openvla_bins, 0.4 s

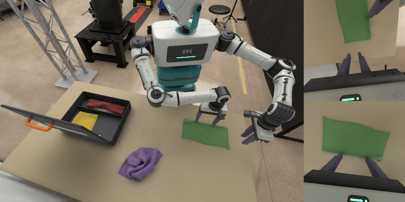R 326 128 829, 2 61 79, -98 -15 13, 93. L 490 200 715, 2 62 79, 27 -76 59, 30. Base. Camera 780, -2 -61 -79

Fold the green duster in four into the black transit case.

131 131 129 129 136 136 191 128 130 126 129 129 127 60 128 128 128
